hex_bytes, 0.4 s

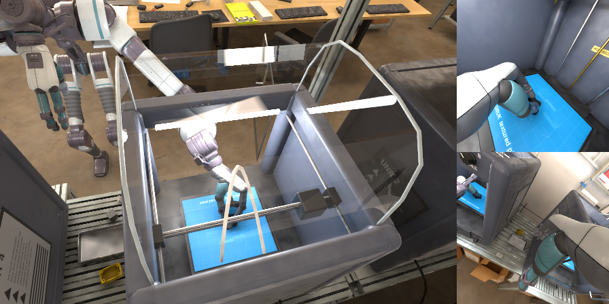R -425 588 569, 0 100 0, 26 0 -97, 119, tips 21 -14 152, 30 130 154, 6 130 155. L 83 833 361, -5 70 -72, -100 0 7, 2, tips 21 -44 153, 23 -78 155, 8 -54 90. Camera 1023, 8 80 60, 100 -9 0

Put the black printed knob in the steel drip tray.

8008008008008008000008008008008008008008008008008298047A9800800800FFF8067F37FE8018117F88017F97C0
